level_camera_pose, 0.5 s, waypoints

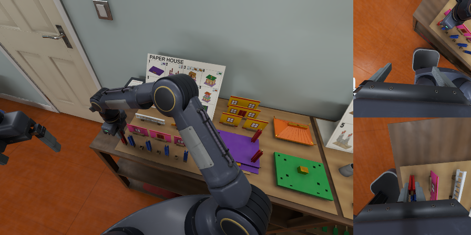R -259 625 406, 0 100 0, 29 0 96, 16. L -366 365 181, 0 100 0, 96 0 29, 110. Base. Camera 726, 0 78 63, 100 0 0
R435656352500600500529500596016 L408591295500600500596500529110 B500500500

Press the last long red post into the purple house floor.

R435649352500600499529500596000 L409591295500600500596500529110
